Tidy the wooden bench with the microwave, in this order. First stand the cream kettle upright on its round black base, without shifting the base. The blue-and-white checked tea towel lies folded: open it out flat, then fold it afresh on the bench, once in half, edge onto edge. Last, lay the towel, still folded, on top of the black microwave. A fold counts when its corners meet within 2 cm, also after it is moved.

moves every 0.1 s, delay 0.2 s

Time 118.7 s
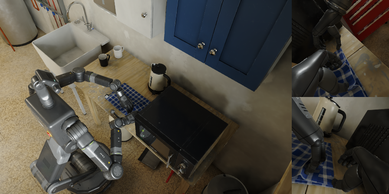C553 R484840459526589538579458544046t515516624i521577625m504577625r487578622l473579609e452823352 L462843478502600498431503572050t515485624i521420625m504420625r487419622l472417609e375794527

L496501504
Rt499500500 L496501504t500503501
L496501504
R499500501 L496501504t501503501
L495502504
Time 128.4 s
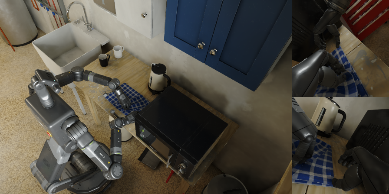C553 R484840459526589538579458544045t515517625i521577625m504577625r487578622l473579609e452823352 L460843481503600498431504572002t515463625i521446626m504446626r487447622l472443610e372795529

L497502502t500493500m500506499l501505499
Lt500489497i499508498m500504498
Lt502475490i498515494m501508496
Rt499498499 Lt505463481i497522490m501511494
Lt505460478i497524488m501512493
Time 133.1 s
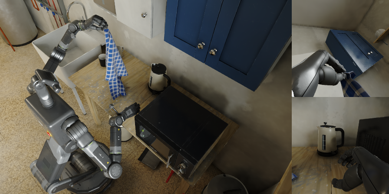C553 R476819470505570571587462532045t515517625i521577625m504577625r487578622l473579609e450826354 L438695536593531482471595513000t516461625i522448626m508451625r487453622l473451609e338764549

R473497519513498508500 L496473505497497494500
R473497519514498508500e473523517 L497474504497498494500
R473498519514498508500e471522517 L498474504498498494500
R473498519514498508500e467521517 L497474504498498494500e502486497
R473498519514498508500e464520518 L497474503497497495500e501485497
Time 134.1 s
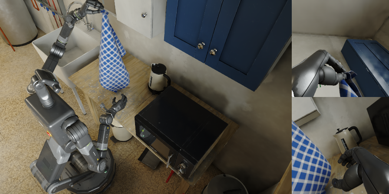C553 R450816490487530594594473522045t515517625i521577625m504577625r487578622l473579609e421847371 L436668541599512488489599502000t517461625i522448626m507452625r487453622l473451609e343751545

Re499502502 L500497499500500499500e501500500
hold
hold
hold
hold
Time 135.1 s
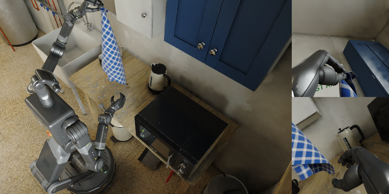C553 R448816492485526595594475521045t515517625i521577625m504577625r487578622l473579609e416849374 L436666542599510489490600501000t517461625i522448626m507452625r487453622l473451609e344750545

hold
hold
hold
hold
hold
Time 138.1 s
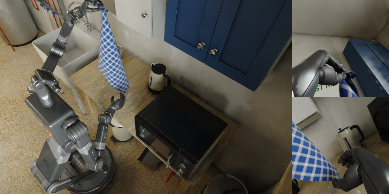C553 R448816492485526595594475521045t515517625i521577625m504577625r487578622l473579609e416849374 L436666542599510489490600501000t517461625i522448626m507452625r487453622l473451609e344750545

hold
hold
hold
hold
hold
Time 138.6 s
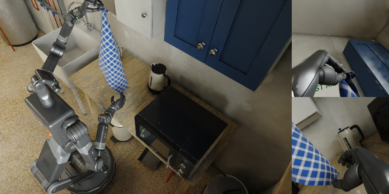C553 R448816492485526595594475521045t515517625i521577625m504577625r487578622l473579609e416849374 L436666542599510489490600501000t517461625i522448626m507452625r487453622l473451609e344750545

hold
hold
hold
hold
hold
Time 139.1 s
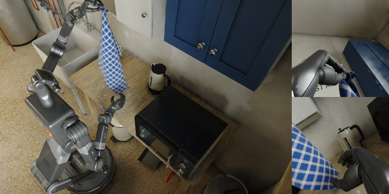C553 R448816492485526595594475521045t515517625i521577625m504577625r487578622l473579609e416849374 L436666542599510489490600501000t517461625i522448626m507452625r487453622l473451609e344750545

hold
hold
hold
hold
hold
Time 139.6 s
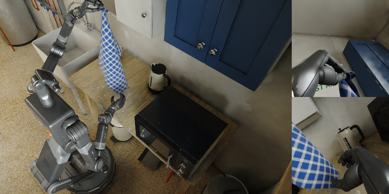C553 R448816492485526595594475521045t515517625i521577625m504577625r487578622l473579609e416849374 L436666542599510489490600501000t517461625i522448626m507452625r487453622l473451609e344750545

hold
hold
hold
hold
hold
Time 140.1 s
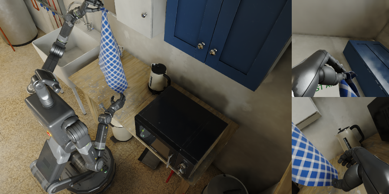C553 R448816492485526595594475521045t515517625i521577625m504577625r487578622l473579609e416849374 L436666542599510489490600501000t517461625i522448626m507452625r487453622l473451609e344750545

hold
hold
hold
hold
hold
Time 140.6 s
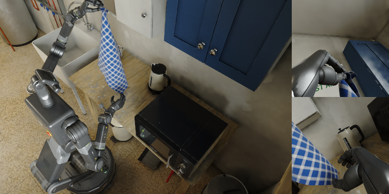C553 R448816492485526595594475521045t515517625i521577625m504577625r487578622l473579609e416849374 L436666542599510489490600501000t517461625i522448626m507452625r487453622l473451609e344750545

hold
hold
hold
hold
hold
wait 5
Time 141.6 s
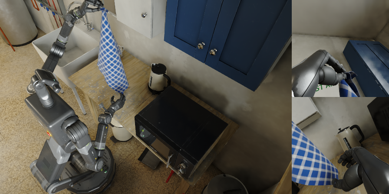C553 R448816492485526595594475521045t515517625i521577625m504577625r487578622l473579609e416849374 L436666542599510489490600501000t517461625i522448626m507452625r487453622l473451609e344750545

hold
hold
hold
hold
hold
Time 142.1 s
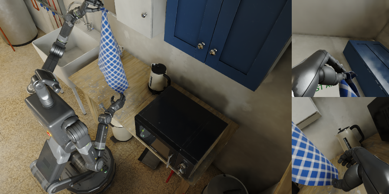C553 R448816492485526595594475521045t515517625i521577625m504577625r487578622l473579609e416849374 L436666542599510489490600501000t517461625i522448626m507452625r487453622l473451609e344750545

hold
hold
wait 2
L499499498500501500500
L499499498500503499500
L498500498499506498500
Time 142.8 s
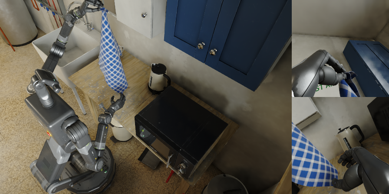C553 R448816492485526595594475521045t515517625i521577625m504577625r487578622l473579609e416849374 L436666541599510488490600501000t517461625i522448626m507452625r487453622l473451609e344750545

L498501498498509498500
L497500498497511497500
L497500497497513497500
L496500497497513496500
L496500496498514496500
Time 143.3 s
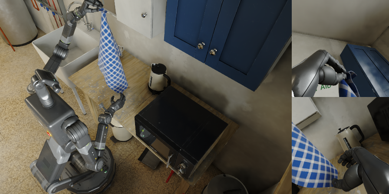C553 R448816492485526595594475521045t515517625i521577625m504577625r487578622l473579609e416849374 L435666540597506475494600499000t517461625i522448626m508452625r487453622l473451609e349754544

L496500496498514496500
L497500496497514497500
L497500496497514497500
L497499496497513496500
L497500497497513496500
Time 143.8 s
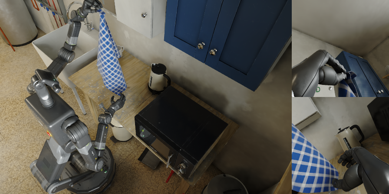C553 R448816492485526595594475521045t515517625i521577625m504577625r487578622l473579609e416849374 L433666538588498452499600495000t517461625i522448626m508451625r487453622l473451609e358758541

L497500496497514497500
L496500496497514497500
L496499496497514496500
L497500496497513496500
L497500495498513497500
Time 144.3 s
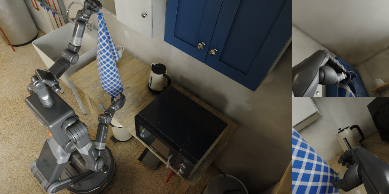C553 R448816492485526595594475521045t515517625i521577625m504577625r487578622l473579609e416849374 L431667536572489431504599489000t517461625i522448626m508451625r487453622l473451609e367758536

L497500496498513497500
L497499496497514496500
L497500496497514496500
L497500495497514497500
L497500495497514497500
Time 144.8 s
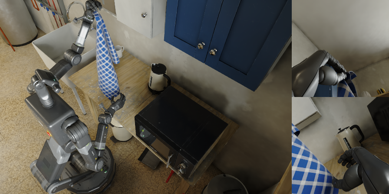C553 R448816492485526595594475521045t515517625i521577625m504577625r487578622l473579609e416849374 L429667534553482417507598483000t517461625i522448626m508451625r487453622l473451609e373755532

L497500495497513497500
L497501495498512497500
L497502496498510497500
L498504497499508498500
L498507498499505498500
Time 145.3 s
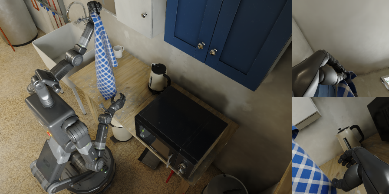C553 R448816492485526595594475521045t515517625i521577625m504577625r487578622l473579609e416849374 L427667532534476409507597477000t517460625i522448626m508451625r487453622l473451609e376753528

L498509499
L499511499e500515504
L499510499
L499508499
L499506499
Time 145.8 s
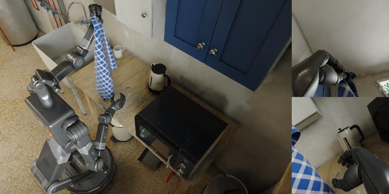C553 R448816492485526595594475521045t515517625i521577625m504577625r487578622l473579609e416848374 L427672531528474408508597475000t517460625i522448626m508451625r487453622l473451609e377757528

L499503499
hold
hold
L498499499
hold
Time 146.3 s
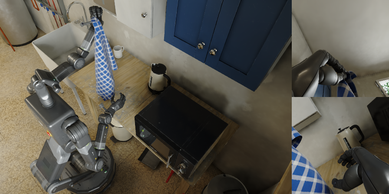C553 R448816492485526595594475521045t515517625i521577625m504577625r487578622l473579609e416849374 L427674531528474408508597475000t517460625i522448626m508451625r487453622l473451609e378760528

hold
hold
hold
hold
hold
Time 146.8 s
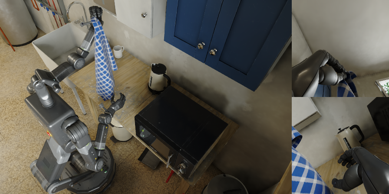C553 R448816492485526595594475521045t515517625i521577625m504577625r487578622l473579609e416849374 L427675531528474408508597475000t517460625i522448626m508451625r487453622l473451609e378760528

hold
hold
hold
hold
hold
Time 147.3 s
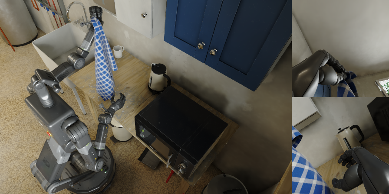C553 R448816492485526595594475521045t515517625i521577625m504577625r487578622l473579609e416849374 L427674531528474408508597475000t517460625i522448626m508451625r487453622l473451609e378760528

hold
hold
hold
hold
hold
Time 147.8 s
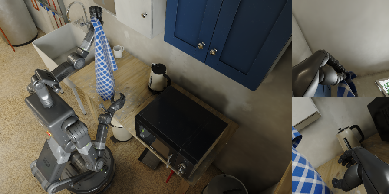C553 R448816492485526595594475521045t515517625i521577625m504577625r487578622l473579609e416849374 L427674531528474408508597475000t517460625i522448626m508451625r487453622l473451609e378760528

hold
hold
hold
hold
hold
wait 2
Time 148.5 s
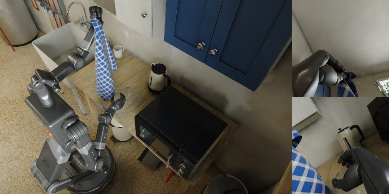C553 R448816492485526595594475521045t515517625i521577625m504577625r487578622l473579609e416849374 L427674531528474408508597475000t517460625i522448626m508451625r487453622l473451609e378760528

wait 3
R500499502500498501500
R501498506500496503500
R502497511500493506500
R502497516499491509500
R502496519499489511500
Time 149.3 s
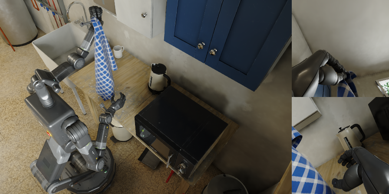C553 R448816493483526595594476524045t515517625i521577625m504577625r487578622l473579609e419848374 L426674531528474408508597475000t517460625i522448626m508451625r487453622l473451609e378760528

R503496520499488512500
R503496520500488511500
R503496521500488511500
R503496520499488511500
R503496518499489510500
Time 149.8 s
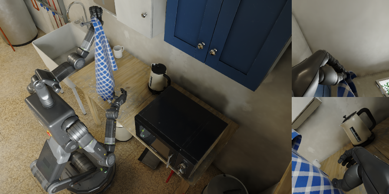C553 R449814502461521590591494541045t515517625i521577625m504577625r487578622l473579609e437843380 L427675531528474408508597475000t517460625i522448626m508451625r487453622l473451609e378760528

R502497513500492508500
R500497509500495505500
hold
hold
R499499499500500500500
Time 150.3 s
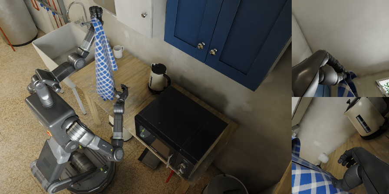C553 R450813510444514582583508555045t515517625i521577625m504577625r487578622l473579609e451836385 L427675531528474408508597475000t517460625i522448626m508451625r487453622l473451609e378760528

hold
hold
R500500501 L500499500
R500501502 L500500500500499500500
R500502503 L501501500500498500500
R501503505500501500500 L503502501500497500500
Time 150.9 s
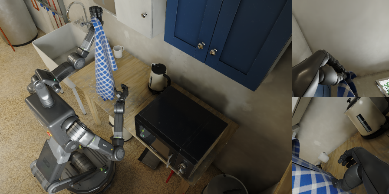C553 R450813511444514581583509556045t515517625i521577625m504577625r487578622l473579609e451836386 L427675531528474408508597475000t517460625i522448626m508451625r487453622l473451609e378760528

R501504506 L503502501500497500500
R501505506 L504503501500496500500
R501504506 L504503501500496500500
R502504506500501500500 L504502501500496500500
R502504506 L504502501500496500500
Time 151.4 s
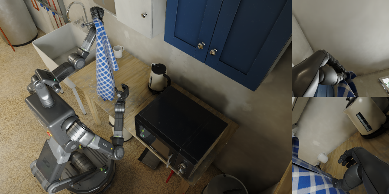C553 R451815514444514582583509555045t515517625i521577625m504577625r487578622l473579609e450837388 L429676532533474409509597476000t517460625i522448626m508451625r487453622l473451609e378761528

R501505506 L503503501500496500500
R501505507500501500500 L503503501500496500500
R501505506 L504503501500496500500
R502504506500501500500 L504502501500496500500
R502504505 L504502501500497499500
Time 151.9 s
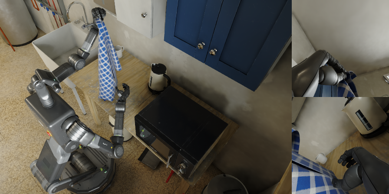C553 R452818517445514583584509554045t515517625i521577625m504577625r487578622l473579609e450837391 L432678533540474412510597476000t517460625i522448626m508451625r487453622l473451609e378763529

R501503504 L502501500500498499500
R500502502500501500500 L501500500500499500500
L499500499500499500500
R499499500
L498499499
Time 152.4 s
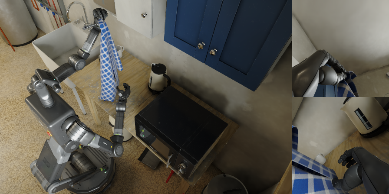C553 R453820519446514583584509553045t515517625i521577625m504577625r487578622l473579609e448838393 L435679534543474414512597477000t517461625i522448626m508451625r487453622l473451609e378764528

hold
hold
hold
hold
R499498499
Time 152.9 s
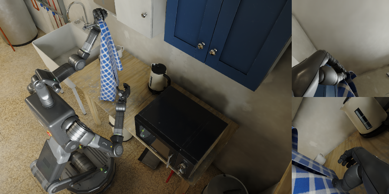C553 R453820520446514583584509553045t515517625i521577625m504577625r487578622l473579609e448838393 L434679534543474414512597477000t517461625i522448626m508451625r487453622l473451609e378764528

L498498499
hold
L498499499
hold
L498499499
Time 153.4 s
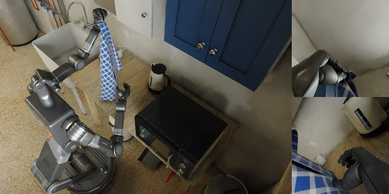C553 R453820520446514583584509553045t515517625i521577625m504577625r487578622l473579609e448838393 L434679534543474414512597477000t517461625i522448626m508451625r487453622l473451609e378764528

hold
hold
hold
hold
hold
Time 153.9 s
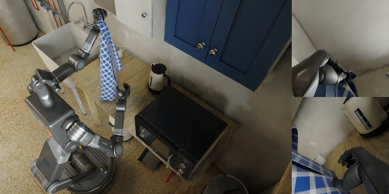C553 R453820519446514583584509553045t515517625i521577625m504577625r487578622l473579609e448838393 L434679534543474414512597477000t517461625i522448626m508451625r487453622l473451609e378764529

R497498500
R496497500
R494495500
R494494501
R493495504500501500500
R493496506500503500500
R494498508500504500500
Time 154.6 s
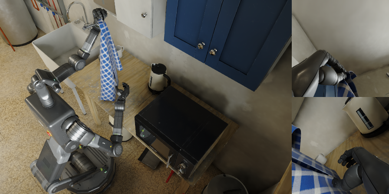C553 R451819520447514583585509553045t515517625i521577625m504577625r487578622l473579609e447839394 L434679534543474414512597477000t517461625i522448626m508451625r487453622l473451609e378764529

R495499509500504500500
R497499510500503499500
R498500510500503499500
R500500510500503500500
R500501509500503500500
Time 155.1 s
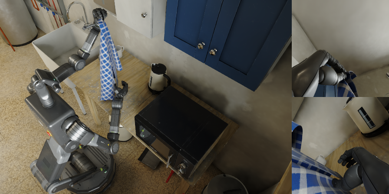C553 R449818525451514586587508548045t515517625i521577625m504577625r487578622l473579609e441842400 L434679534543474414512597477000t517461625i522448626m508451625r487453622l473451609e378764529

R501500507500503500500
R500500505
hold
hold
hold
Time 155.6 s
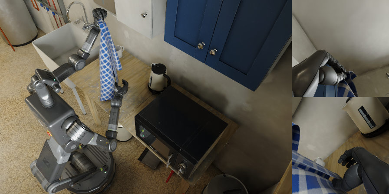C553 R450819529455514588589509544045t515517625i521577625m504577625r487578622l473579609e436843405 L434679534543474414512597477000t517461625i522448626m508451625r487453622l473451609e378764529

hold
hold
R500499500
hold
Rt500501500i500499500m500499500r500499500
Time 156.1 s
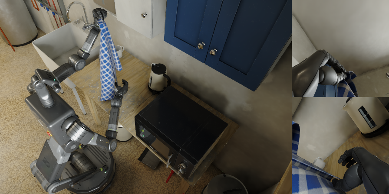C553 R450819529455514588589509544045t515517625i521577625m504577625r487578622l473579609e436844405 L434679534543474414512597477000t517461625i522448626m508451625r487453622l473451609e378764529

R499499499t500505500i500495500m500495500r500495500l500496500
hold
Rt500505500i500495500m500495500r500495500l500496500
Rt500505500i500495500m500495500r500495500l500496500
Rt500505500i500495500m500495500r500495500l500496500
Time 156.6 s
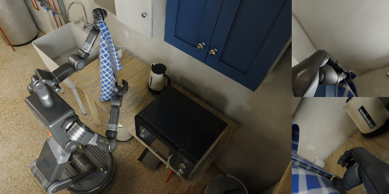C553 R450819529455514588589509544037t515521625i521572625m504573625r487573622l473576609e436843405 L434679534543474414512597477000t517461625i522448626m508451625r487453622l473451609e378764529

Rt500505500i500495500m500495500r500495500l500495500
Rt500505500i500495500m500495500r500494500l500495500
Rt500505500i500495500m500495500r500494500l500495500
Rt500505500i500495500m500495500r500494500l500495500
Rt500505500i500495500m500495500r500494500l500495500
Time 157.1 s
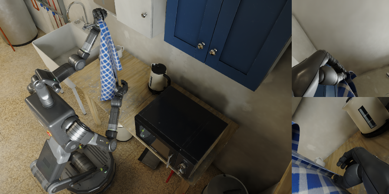C553 R450819529455514588589509544022t515528625i521565625m504565625r487565622l472569609e436843405 L434679534543474414512597477000t517461625i522448626m508451625r487453622l473451609e378764529

Rt500505500i500495500m500495500r500494500l500494500
Rt500506500i500495500m500495500r500494500l500494500
Rt500506500i500494500m500495500r500494500l500494500
Rt500506500i500494500m500495500r500494500l500494500
Rt500506500i500494500m500495500r500494500l500494500
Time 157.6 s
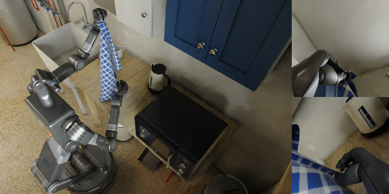C553 R450819529455514588589509544005t515537625i521557626m504557625r487555622l472559609e436843405 L434679534543474414512597477000t517461625i522448626m508451625r487453622l473451609e378764529

Rt500507500i500494499m500495500r500494500l501494500
Rt500508499i500493498m500494500l501494500
Rt500506499i500493498m500494499l500495500
Rt501514495i499492497m500496497
Rt503529488i498484493m501493495
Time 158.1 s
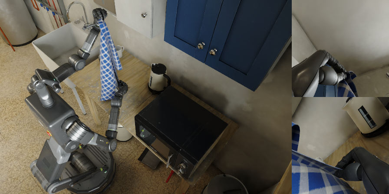C553 R450819529455514588589509544000t515538626i522553626m504552627r487548622l472551610e436843405 L434679534543474414512597477000t517461625i522448626m508451625r487453622l473451609e378764529

Rt505541479i497478489m501489493
Rt505542478i497476489
hold
hold
hold
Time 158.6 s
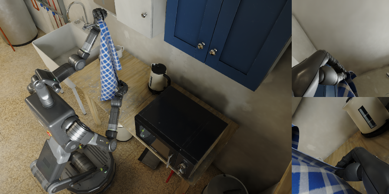C553 R450819529455514588589509544000t515541626i522553626m503552626r487547622l472549610e436843405 L434679534543474414512597477000t517461625i522448626m508451625r487453622l473451609e378764529

hold
hold
hold
hold
hold
hold
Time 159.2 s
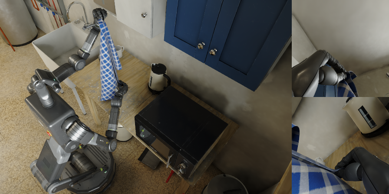C553 R450819529455514588589509544000t515541625i522553626m502552626r487547622l472549610e436843405 L434679534543474414512597477000t517461625i522448626m508451625r487453622l473451609e378764529

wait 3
R499497499 L499498498
R499492499e492498503 L498492498e504492494
R499483499e484492506 L497483497e508481489
R499475499e479485508 L497474497e508470486
R499471499e480481509 L498471497e505463487
R499473499e484479508 L500473498e503464490
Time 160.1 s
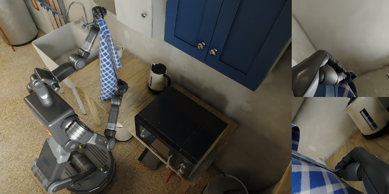C553 R450815529455514588589509544000t515541625i522553626m502552626r487547622l472549610e433842407 L434675534543474414512597477000t517461625i522448626m508451625r487453622l473451609e379761526

R500476500e487479505 L501476500e501468492
R500479500e488479504 L500479501e501471494
R500480500e488479504 L500479500e501473495
R499480499e487479504 L500480499e502474495
R499483499e487480502 L499483499e503478494
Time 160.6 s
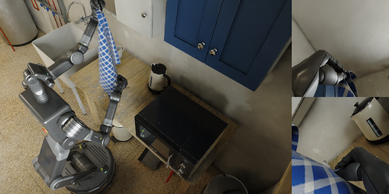C553 R450802529455514588589509544000t515541625i522553626m502552626r487547622l472549610e425832410 L434663534543474414512597477000t517461625i522448626m508451625r487453622l473451609e381744521

Re487487503 L499491499e504487495
hold
hold
hold
hold
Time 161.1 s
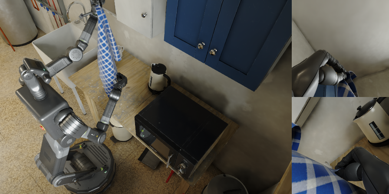C553 R450798529455514588589509544000t515541625i522553626m502552626r487547622l472549610e420824411 L434658534543474414512597477000t517461625i522448626m508451625r487453622l473451609e382736519

hold
hold
hold
hold
hold
